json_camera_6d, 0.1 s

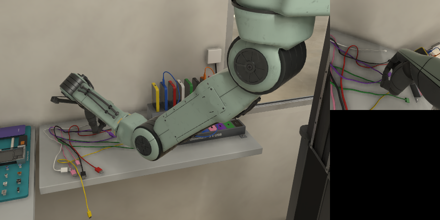R -233 77 1395, 11 89 44, 36 -44 82, 0, tips 22 48 130, 25 61 131, 9 54 76, -13 52 67. Camera 1612, -1 -88 -47
{"arm": {"position": [-0.233, 0.077, 1.395], "rotation": [-0.928, -0.070, 0.367, 0.358, -0.444, 0.821], "gripper": 0.000, "thumb": [0.022, 0.048, 0.130], "index": [0.025, 0.061, 0.131], "middle": [0.009, 0.054, 0.076], "ring": [-0.013, 0.052, 0.067]}}

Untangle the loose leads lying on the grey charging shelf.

{"arm": {"position": [-0.231, 0.082, 1.398], "rotation": [-0.902, -0.123, 0.414, 0.424, -0.429, 0.798], "gripper": 0.000, "thumb": [0.028, 0.078, 0.106], "index": [0.032, 0.034, 0.106], "middle": [0.009, 0.054, 0.076], "ring": [-0.013, 0.052, 0.067]}}
